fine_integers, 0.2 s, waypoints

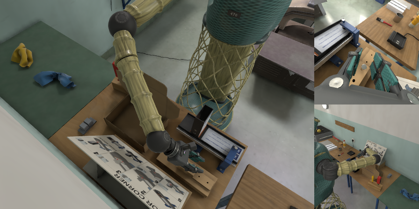R 820 148 159, -20 68 -71, 96 28 0, 34. Base. Camera 1102 125 988, -46 -27 -84, -51 86 0
81976,14819,15935,-14648,-19534,-6044,3440,0,0,0

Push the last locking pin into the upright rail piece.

81976,14819,15935,-14567,-19703,-6019,38,10,1,3
